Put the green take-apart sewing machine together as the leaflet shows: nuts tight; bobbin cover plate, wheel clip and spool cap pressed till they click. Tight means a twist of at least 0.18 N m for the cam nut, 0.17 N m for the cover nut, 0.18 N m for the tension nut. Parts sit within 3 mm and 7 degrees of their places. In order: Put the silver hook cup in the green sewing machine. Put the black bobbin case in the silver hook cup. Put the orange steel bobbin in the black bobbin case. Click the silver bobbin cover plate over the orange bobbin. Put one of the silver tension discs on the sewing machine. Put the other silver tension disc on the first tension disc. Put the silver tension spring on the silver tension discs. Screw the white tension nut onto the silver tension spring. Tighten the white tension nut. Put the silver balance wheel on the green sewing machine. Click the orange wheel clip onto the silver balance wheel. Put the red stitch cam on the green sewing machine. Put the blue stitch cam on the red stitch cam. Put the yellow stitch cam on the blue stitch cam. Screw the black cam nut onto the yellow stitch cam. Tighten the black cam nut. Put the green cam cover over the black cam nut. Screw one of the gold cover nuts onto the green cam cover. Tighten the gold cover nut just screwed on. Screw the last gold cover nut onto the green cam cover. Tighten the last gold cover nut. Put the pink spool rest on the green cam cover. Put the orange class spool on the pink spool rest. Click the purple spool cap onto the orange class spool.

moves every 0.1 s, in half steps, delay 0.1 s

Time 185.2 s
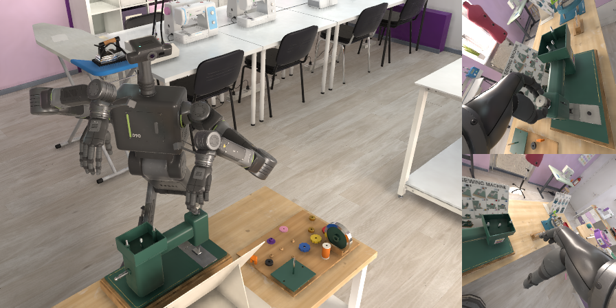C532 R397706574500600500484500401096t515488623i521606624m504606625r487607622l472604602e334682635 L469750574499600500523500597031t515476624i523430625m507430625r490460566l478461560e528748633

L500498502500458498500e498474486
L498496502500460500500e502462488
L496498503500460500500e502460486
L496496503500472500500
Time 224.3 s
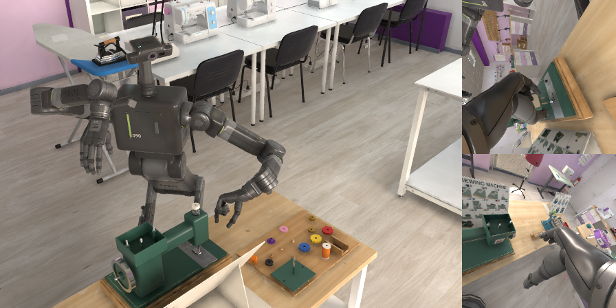C532 R398706574500600500484500401096t515488623i521606624m504606625r487607622l472604602e334682635 L494783587463574444583500444021t515478624i515428625m506457575r490460566l479461560e541761671

L589560460
L581560463
L570554467
L555548473
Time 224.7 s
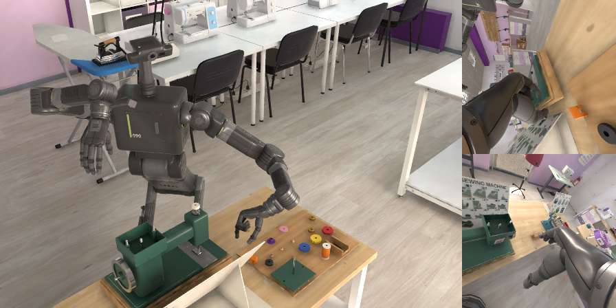C532 R398706574500600500484500401096t515488623i521606624m504606625r487607622l472604602e334682635 L512795579462574444583500444021t515478624i515428625m506457575r490460566l479461560e538762664

L534540483
L517532493
L504516499
hold
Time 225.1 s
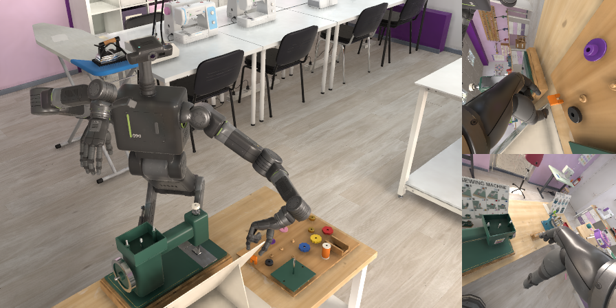C532 R398706574500600500484500401096t515488623i521606624m504606625r487607622l472604602e334682635 L521804575462574445583500444021t515478624i515428625m506457575r490460566l479461560e535763658

hold
hold
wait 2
L498498500
L498498498
